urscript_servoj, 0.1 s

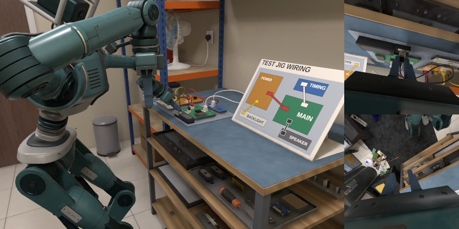R joints 149 75 -121 123 -64 105 -132, 314 -324 243, 0 0 -100, 0 100 0, 33. L joints 77 44 -97 130 -148 98 -73, 445 183 48, 64 24 -73, -34 94 1, 13. Torso joints 335. Base. Camera 316 -963 424, 8 94 -33, 99 -10 -4
servoj([2.5975, 1.3109, -2.1055, 2.1532, -1.1087, 1.8311, -2.3071]) # right
rq_move(179) # right
servoj([1.3497, 0.7676, -1.6889, 2.2725, -2.5871, 1.7113, -1.2815]) # left
rq_move(226) # left
set_torso([0.335])
set_base([0.000, 0.000, 0.0000])

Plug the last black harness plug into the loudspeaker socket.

servoj([2.5961, 1.3068, -2.1058, 2.1498, -1.1077, 1.8299, -2.3078]) # right
servoj([1.3444, 0.7701, -1.6916, 2.2622, -2.5785, 1.6957, -1.2875]) # left
rq_move(255) # left
set_base([0.000, 0.000, 0.0002])
